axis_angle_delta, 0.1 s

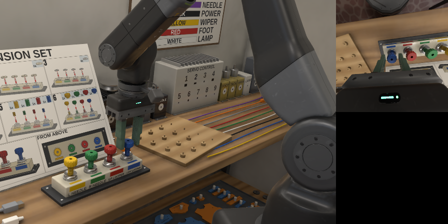R 424 254 79, 0 0 -100, -50 87 0, 37. Base. Camera -448 431 492, 90 -28 -34, -25 -96 11

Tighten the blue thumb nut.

position: 0.0 0.0 0.0; rotation: 0.00 0.08 1.00 0.7; gripper: 1.3
base: 0.0 0.0 0.0
